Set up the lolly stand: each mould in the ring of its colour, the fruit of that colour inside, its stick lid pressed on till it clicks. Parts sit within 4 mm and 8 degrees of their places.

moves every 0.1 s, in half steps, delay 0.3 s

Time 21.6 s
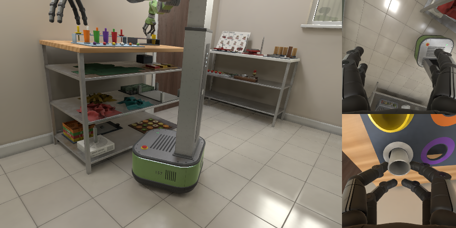C520 R444500795480594528420500441035t518475647i518526646m482512643r482489643e483448705 L395493489500600500529500596126t518574647i518426647m482426647r482574647e455455529

R502494499t500494500i500506500m500509501r500491501
R502474499t500493500i500507500m500514503r500485503
R502454495t500496500i500504500m500515503r500485503
R495450478500498500500r500488503
R486458456500496500500i500499500m500506501r500493501
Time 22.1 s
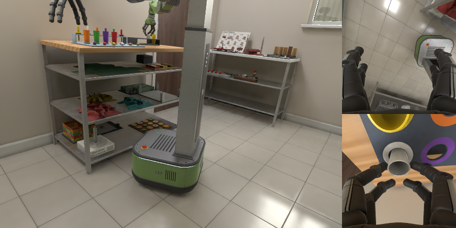C520 R444500795480594527420500441044t518471647i518530646m482518643r482483643e483448705 L395493489500600500529500596126t518574647i518426647m482426647r482574647e455455529

R475470430500494500500m500503501
R464484406498492501500m500502501
R460494395498490501500
R461500393499490498500m500501500
R461502393499490498500
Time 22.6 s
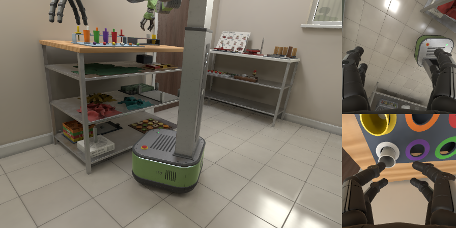C520 R440490784478594527422500438049t518468647i518533646m482531646r482468646e482451700 L395493489500600500529500596126t518574647i518426647m482426647r482574647e455455529

R460500391498490501500
R461500393498490501500
R461502393497490499500
R459502394497490499500
R459502394498490501500
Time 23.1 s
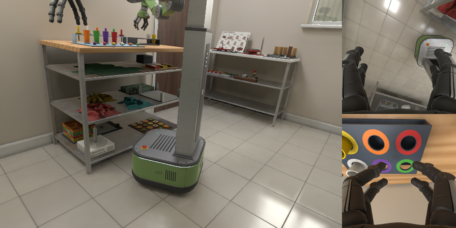C520 R430489756476594526427500431049t518468647i518532646m482532647r482468646e481462681 L395493489500600500529500596126t518574647i518426647m482426647r482574647e455455529

R461502393498492501500
R461500393498492501500
R461500393497490499500
R461502393497490499500
R460502395500490500500
